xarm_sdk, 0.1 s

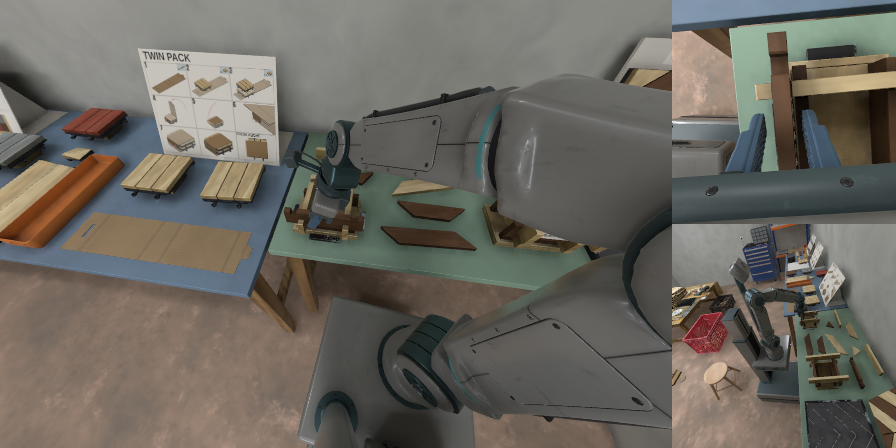R 285 295 887, -3 35 -94, 99 10 1, 32. Base. Camera -8 168 1321, 54 14 -83, 25 -97 0
arm.set_servo_cartesian([285.0, 294.6, 887.2, 179.4, -20.7, 96.0])
arm.set_gripper_position(244)
base.move(0.0, 0.0, 0.0)

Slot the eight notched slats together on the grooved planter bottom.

arm.set_servo_cartesian([285.2, 293.7, 898.1, 179.4, -20.7, 96.0])
